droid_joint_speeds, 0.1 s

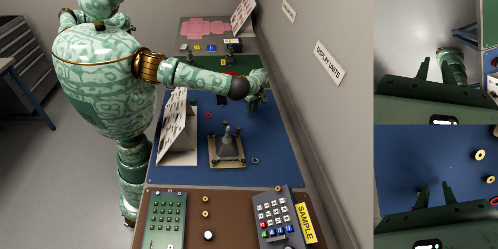R joints 64 69 -81 75 -118 81 -80, 433 -524 53, -1 0 -100, -88 47 1, 33. L joints 101 64 -105 117 118 -97 79, 400 301 191, 0 0 -100, -7 -100 0, 30. Torso joints 417. Base. Camera -462 -746 848, 56 42 -71, 55 -83 -5

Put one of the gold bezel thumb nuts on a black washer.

[0.12, -0.51, 0.01, -0.86, 0.11, 0.01, -0.74, 0.70, 0.00, 0.00, 0.00, 0.00, 0.00, 0.00, 0.00, 0.73, 0.000, 0.000, 0.000, 0.00]
